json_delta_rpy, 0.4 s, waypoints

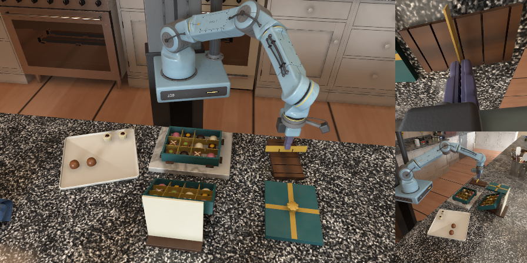R 666 280 69, 1 0 -100, -99 15 -1, 1. Base. Camera 1369 -103 761, -75 11 -65, 14 99 0

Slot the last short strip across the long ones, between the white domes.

{"arm": {"position": {"x": -12.2, "y": -51.4, "z": 34.2}, "rotation": {"roll": 0.0, "pitch": 0.4, "yaw": 21.0}}, "base": {"forward": 0.0, "left": -0.2, "turn_left": 0.0}}
